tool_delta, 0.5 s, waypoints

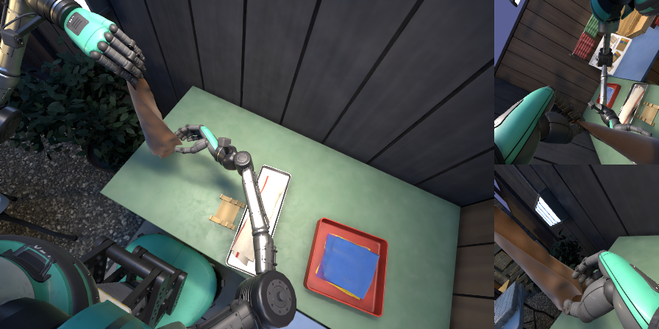R -178 602 362, -96 26 -7, -7 1 100, 38, tips 15 20 124, 21 73 125, 4 73 125, -13 74 122, -28 76 109. L -230 371 384, 56 83 -5, -56 42 72, 0, tips 13 -43 124, 20 -52 126, 4 -49 126, -12 -47 122, -27 -49 109. Base. Camera 1560, 5 90 43, 100 -5 0

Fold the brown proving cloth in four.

R502499506500500500491t500506500i500495500m500495500r500494500l500494500 L500500500500500500501t505480491i499514495m501508496r500500500l500499500 B500500500
